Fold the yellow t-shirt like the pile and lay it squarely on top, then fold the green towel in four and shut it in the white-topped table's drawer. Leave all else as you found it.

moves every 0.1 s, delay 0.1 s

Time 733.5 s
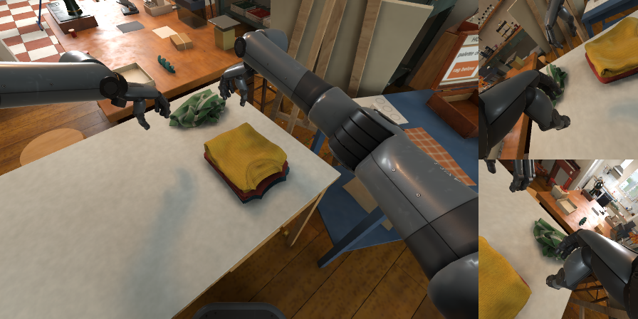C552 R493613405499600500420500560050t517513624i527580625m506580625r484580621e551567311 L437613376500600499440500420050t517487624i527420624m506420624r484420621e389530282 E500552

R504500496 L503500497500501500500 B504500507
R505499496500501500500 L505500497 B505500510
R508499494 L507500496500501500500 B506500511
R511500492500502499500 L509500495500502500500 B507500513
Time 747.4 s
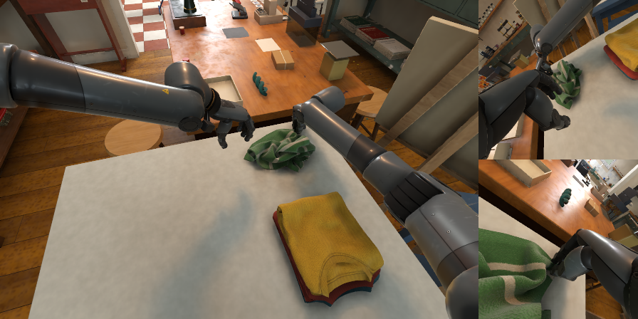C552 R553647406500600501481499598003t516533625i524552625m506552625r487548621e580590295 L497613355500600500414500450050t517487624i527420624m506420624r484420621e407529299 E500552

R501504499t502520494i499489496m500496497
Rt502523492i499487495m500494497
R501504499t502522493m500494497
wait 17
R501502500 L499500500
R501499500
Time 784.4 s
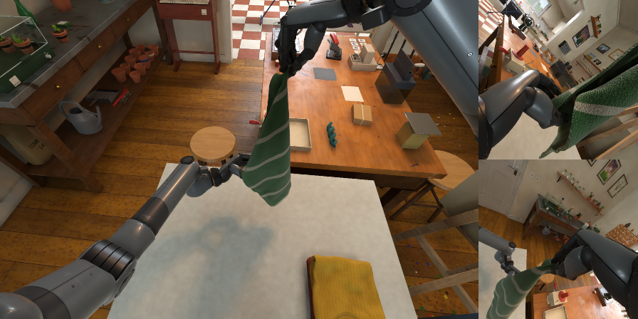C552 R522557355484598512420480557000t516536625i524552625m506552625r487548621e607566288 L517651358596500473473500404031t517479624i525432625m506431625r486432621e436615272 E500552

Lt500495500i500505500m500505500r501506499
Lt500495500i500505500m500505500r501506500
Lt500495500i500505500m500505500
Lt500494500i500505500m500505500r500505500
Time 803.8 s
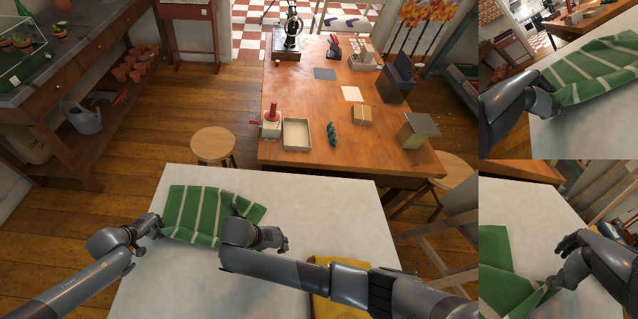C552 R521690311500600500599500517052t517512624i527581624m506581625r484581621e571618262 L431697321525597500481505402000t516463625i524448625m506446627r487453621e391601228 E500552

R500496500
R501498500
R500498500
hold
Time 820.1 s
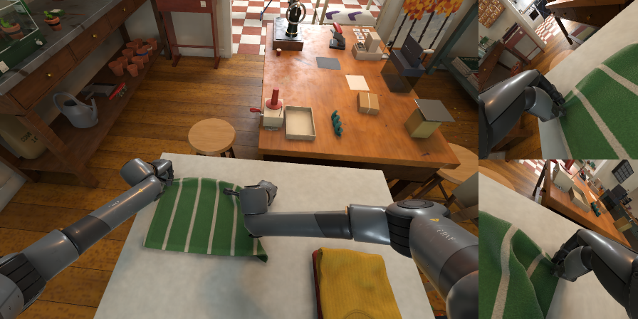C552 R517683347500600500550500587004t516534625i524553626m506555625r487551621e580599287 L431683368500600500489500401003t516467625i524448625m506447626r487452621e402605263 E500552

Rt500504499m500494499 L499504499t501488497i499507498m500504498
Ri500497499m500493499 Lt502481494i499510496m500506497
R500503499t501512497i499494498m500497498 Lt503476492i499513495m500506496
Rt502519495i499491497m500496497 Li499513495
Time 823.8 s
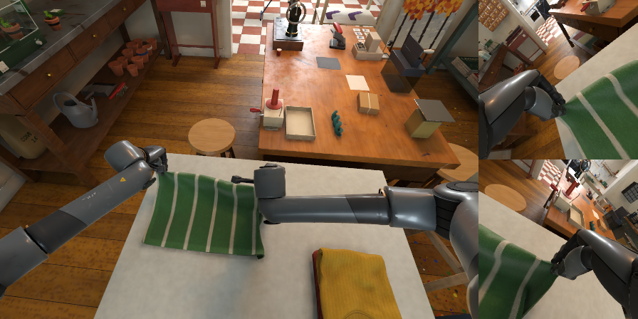C552 R522657348501600500531499595001t517536625i524552625m506554625r487548621e596584289 L432658364499600500490500401001t516466625i524448625m506448625r487453621e391597259 E500552

R505469503499495500500 L501469497
R504469503500495500500 L502469497500499499500
R504469503500496500500 L501469497
R505468503500496500500e510481501 L501469497
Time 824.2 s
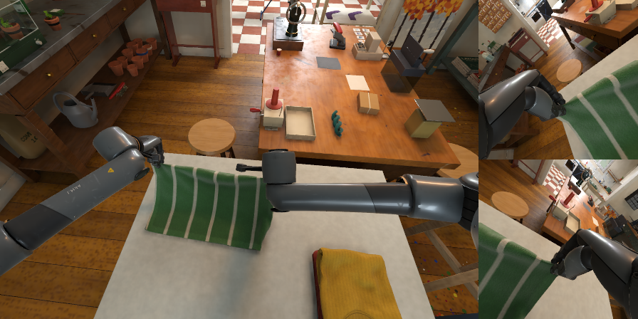C552 R523645349500600500524500597001t517536625i524552625m506554625r487548621e600579289 L432646363500600500490500400001t516466625i524448625m506448625r487453621e388593258 E500552

R504468503500496500500e510479501 L502468497
R504469503500496500500 L502469497
R504469504499496500500 L502469498
R504470503499496500500 L501470497
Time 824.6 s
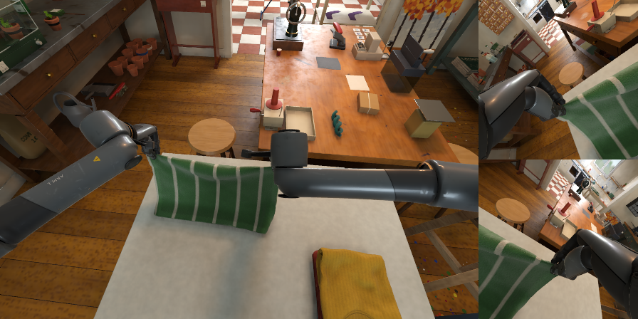C552 R525630350501600500518500598001t517536625i524552625m506554625r487548621e605570289 L433631361500600500490500400001t516466625i524448625m506448625r487453621e385587259 E500552

R503471503500496500500 L502471497
R503474503500496500500 L502474497
R503478503500497500500 L502477498e495488504
R502483502500498500500 L501483499
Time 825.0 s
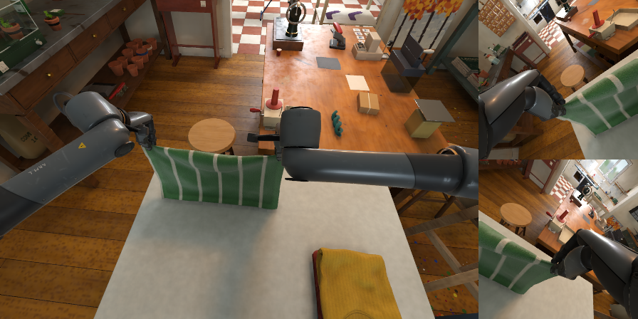C552 R527618352500600500513500599001t517536625i524552625m506554625r487548621e607564288 L434620360500600500490500400001t516466625i524448625m506448625r487453621e382583260 E500552

R501487502500498500500e503489500 L500487499
R500491501 L500491500
R501494500 L500494500
hold
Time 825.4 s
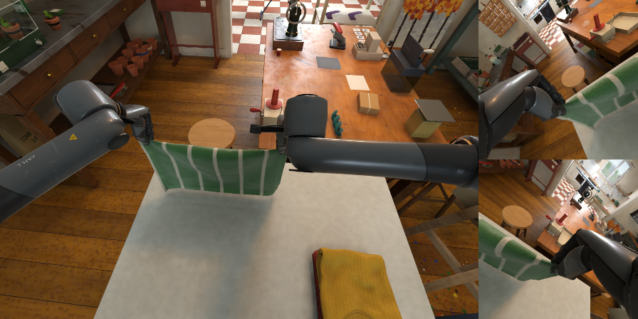C552 R527614352500600500511500599001t517536625i524552625m506554625r487548621e608561288 L434615360500600500490500400001t516466625i524448625m506448625r487453621e382581260 E500552

hold
hold
hold
hold
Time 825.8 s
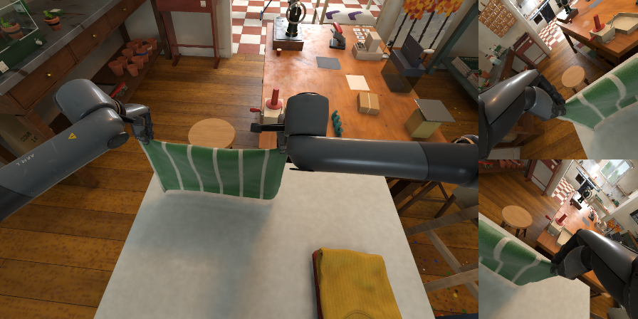C552 R527614352500600500511500599001t517536625i524552625m506554625r487548621e608560288 L434615360500600500490500400001t516466625i524448625m506448625r487453621e382581260 E500552

hold
hold
hold
hold
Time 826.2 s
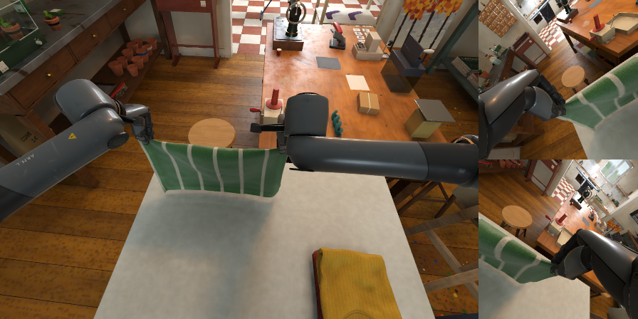C552 R527614352500600500511500599001t517536625i524552625m506554625r487548621e608560288 L434615360500600500490500400001t516466625i524448625m506448625r487453621e382581260 E500552

hold
R500500500
hold
hold
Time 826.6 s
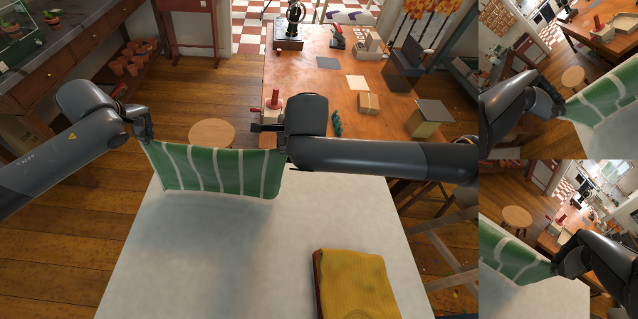C552 R527614352500600500511500599001t517536625i524552625m506554625r487548621e608561288 L434615360500600500490500400001t516466625i524448625m506448625r487453621e382581260 E500552

hold
hold
hold
hold
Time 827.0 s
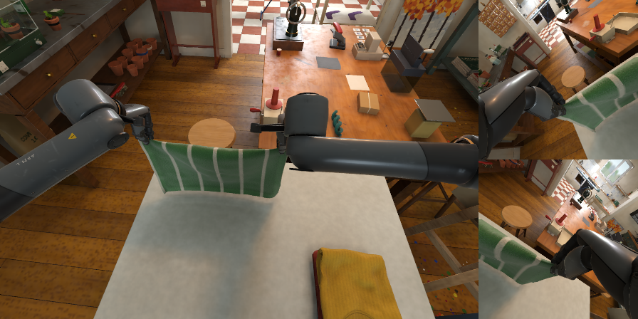C552 R527614352500600500511500599001t517536625i524552625m506554625r487548621e608561288 L434615360500600500490500400001t516466625i524448625m506448625r487453621e382581260 E500552

hold
hold
hold
hold
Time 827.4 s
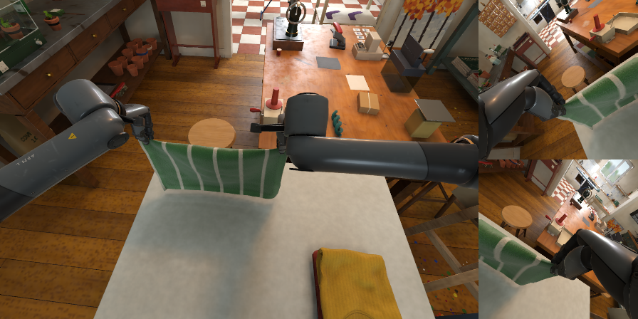C552 R527614352500600500511500599001t517536625i524552625m506554625r487548621e608561288 L434615360500600500490500400001t516466625i524448625m506448625r487453621e382581260 E500552

hold
hold
hold
hold
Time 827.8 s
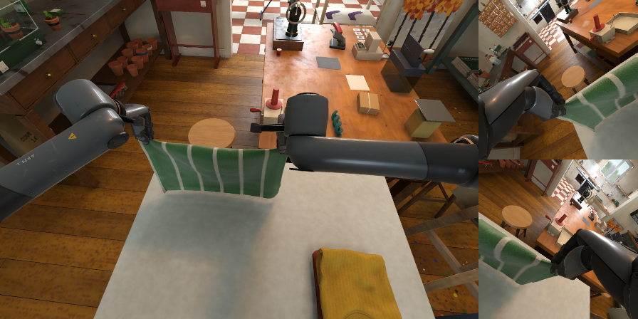C552 R527614352500600500511500599001t517536625i524552625m506554625r487548621e608561288 L434615360500600500490500400001t516466625i524448625m506448625r487453621e382581260 E500552

hold
hold
hold
hold
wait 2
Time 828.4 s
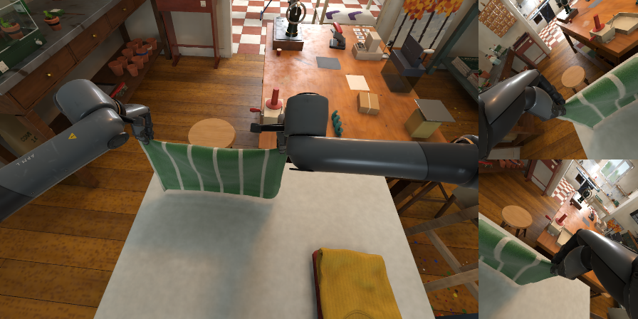C552 R527614352500600500511500599001t517536625i524552625m506554625r487548621e608561288 L434615360500600500490500400001t516466625i524448625m506448625r487453621e382581260 E500552

R501502499 L500501499
R501503498 L500503498
R500506497 L500505497
R500508496 L500507495
R500511493 L500511493
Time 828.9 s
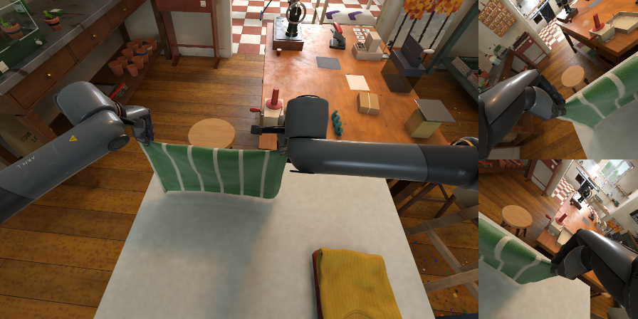C552 R527616351500600500511500599001t517536625i524552625m506554625r487548621e608562287 L434617359500600500490500400001t516466625i524448625m506448625r487453621e381581259 E500552

R500513490 L499514491
R499514486 L499514487
R498514483500499500500 L498514483
R498514481 L498514480
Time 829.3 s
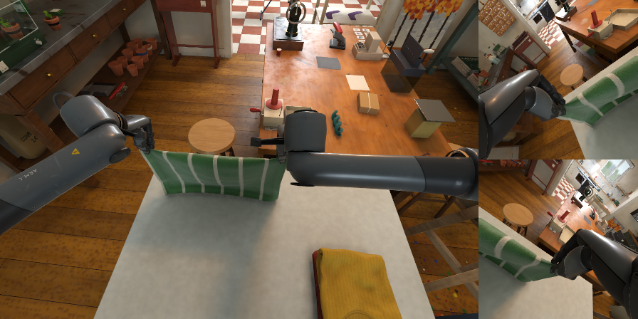C552 R527622346500600500511500599001t517536625i524552625m506554625r487548621e609565285 L434623354500600500490500400001t516466625i524448625m506448625r487453621e380582253 E500552

R498515479 L498515478
R498515478 L498515479500501500500
R498516479 L497516480
R498516480e501507495 L497516480
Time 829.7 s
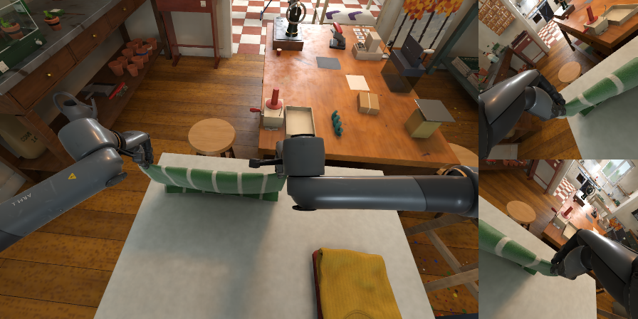C552 R526627339500600500510500599001t517536625i524552625m506554625r487548621e610568283 L433628347500600500490500401001t516466625i524448625m506448625r487453621e379582247 E500552

R498517481e502507495 L498517480
R497517481e500509496 L498517481
R498517480 L498517481
R498516481 L498517481
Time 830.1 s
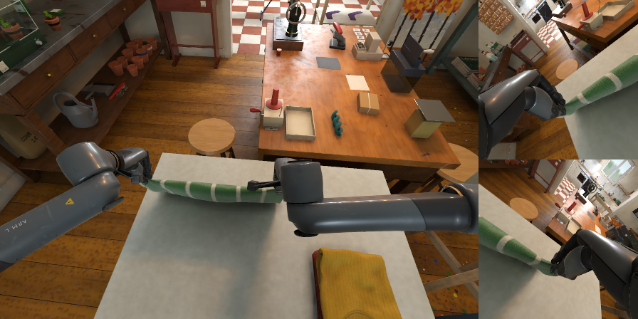C552 R525636329500600500510500599001t517536625i524552625m506554625r487548621e610573280 L432637337500600500490500401001t516466625i524448625m506448625r487453621e378583237 E500552

R498517481 L498518481
R498518481 L498518481
R498518482 L498518481
R498518482 L499518482
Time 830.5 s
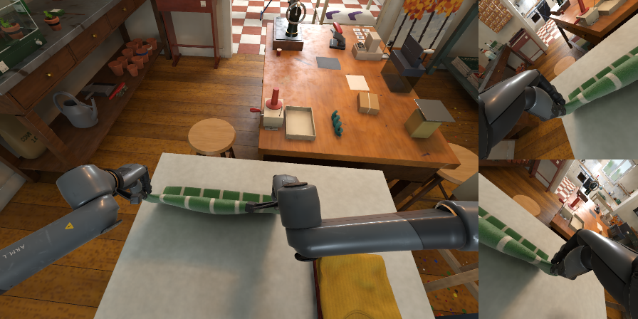C552 R525643321501600500510500599001t517536625i524552625m506554625r487548621e610578278 L431644329500600500490500401001t516466625i524448625m506448625r487453621e379584229 E500552

R498517483 L499517483
R499515485 L498515485
R499513487500500501500 L498513488
R499510491 L499511491
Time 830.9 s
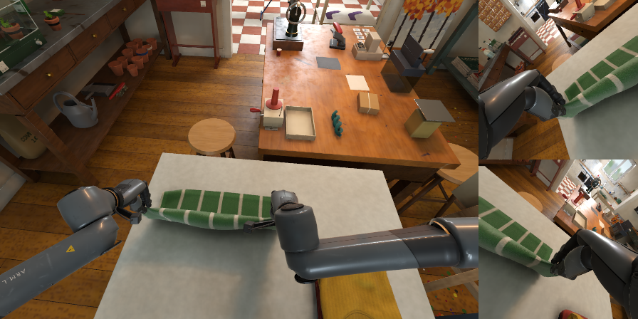C552 R524650314500600500510500599001t517536625i524552625m506554625r487548621e610583275 L430651322500600500490500401001t516466625i524448625m506448625r487453621e380585222 E500552

R499509493e499503499 L500508493
R499506495e499501501 L500505495
R500503497 L499503497
L499502498
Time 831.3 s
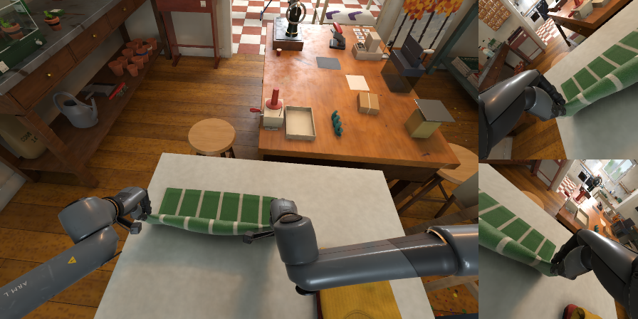C552 R523654312500600500510500599001t517536625i524552625m506554625r487548621e609584275 L430654320500600500490500401001t516466625i524448625m506448625r487453621e381585221 E500552

hold
hold
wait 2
R500501502 L501501502
R500502503 L501502504
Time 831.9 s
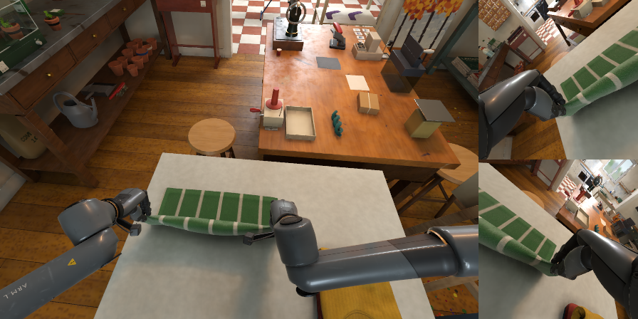C552 R524654311500600500510500599001t517536625i524552625m506554625r487548621e609584275 L430655319500600500490500401001t516466625i524448625m506448625r487453621e381586220 E500552

R501503506 L501503507
R501505510 L501504510
R502507514 L501507513
R502509516 L502509516
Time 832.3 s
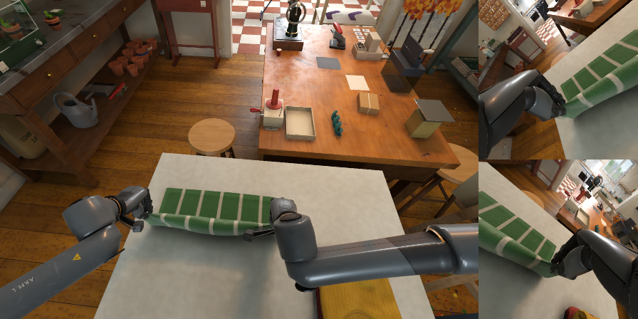C552 R524656315500600500510500599001t517536625i524552625m506554625r487548621e609584275 L430657323500600500490500401001t516466625i524448625m506448625r487453621e382589224 E500552

R502511518 L502511519
R501512519 L502512520
R502512519e494501507 L502512520
R502512519e494500507 L502512520e506509519
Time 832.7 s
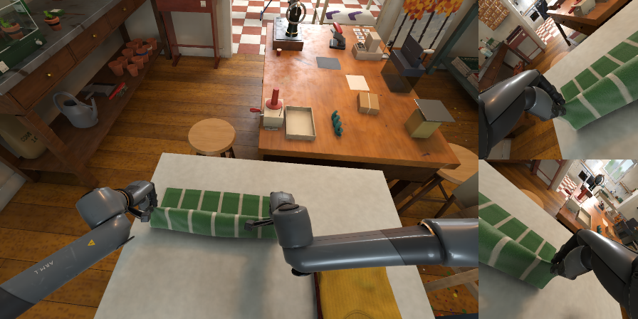C552 R524660323500600500510500599001t517536625i524552625m506554625r487548621e607584277 L431661331500600500490500401001t516466625i524448625m506448625r487453621e385594231 E500552

R502512519e494502506 L502513520
R502513519e494503505 L502513519
R503514518e493504505 L502513518
R503514518e493504505 L502513519
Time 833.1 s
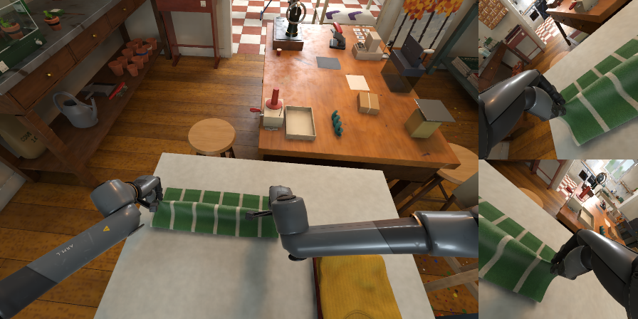C552 R525666331500600500510500599001t517536625i524552625m506554625r487548621e604585280 L432667340500600500490500401001t516466625i524448625m506448625r487453621e388598239 E500552

R502515518e492505505 L502515518
R502514518e492505505 L502514518
R502514516e492505504 L502514517
R503513514e492505504 L502513516
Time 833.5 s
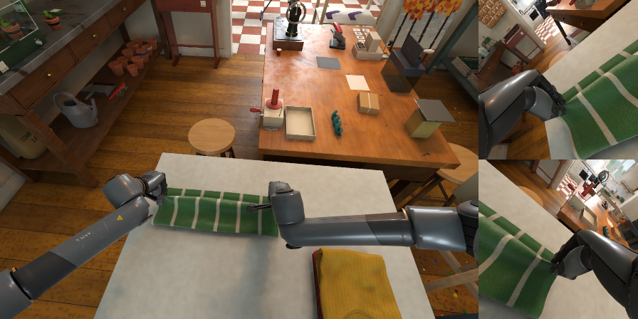C552 R526672339500600500510500600001t517536625i524552625m506554625r487548621e601587282 L433673347500600500490500401001t516466625i524448625m506448625r487453621e393602245 E500552

R502511511 L501510513
R501509509 L501508509
R500506506 L500506505
R500503503 L500503504
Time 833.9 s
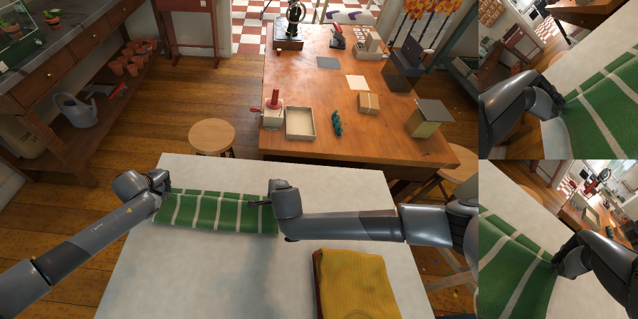C552 R527677344500600500510500600001t517536625i524552625m506554625r487548621e598589283 L433678352500600500490500401001t516466625i524448625m506448625r487453621e395604249 E500552

R501501501501501499500 L500501502
hold
R500500500500500500500
hold
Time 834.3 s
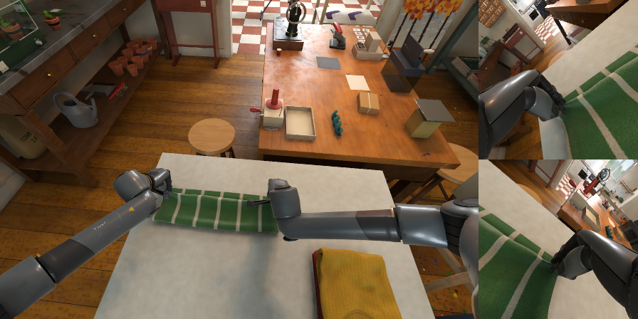C552 R527677344500600500511500599001t517536625i524552625m506554625r487548621e598589283 L433678353500600500490500401001t516466625i524448625m506448625r487453621e396604250 E500552

hold
hold
R500497499 L500498499
R500495498 L500495499
R500493498 L500493498
